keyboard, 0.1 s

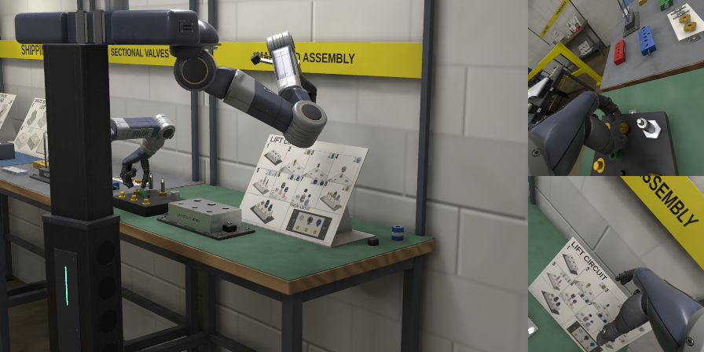R 95 226 2172, 0 100 0, 54 0 84, 96, tips 15 -12 123, 24 105 124, 6 106 125, -10 40 66, -21 39 60. L -442 498 2537, 0 100 0, 94 0 -34, 34, tips 15 -22 125, 24 -72 125, 6 -71 125, -10 -40 66, -22 -39 60. Base. Camera 571, 0 18 98, 100 0 0

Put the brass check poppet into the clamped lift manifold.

L> f7 s1 x8 thumb 0 -7 0 index 0 7 1 middle 0 7 0
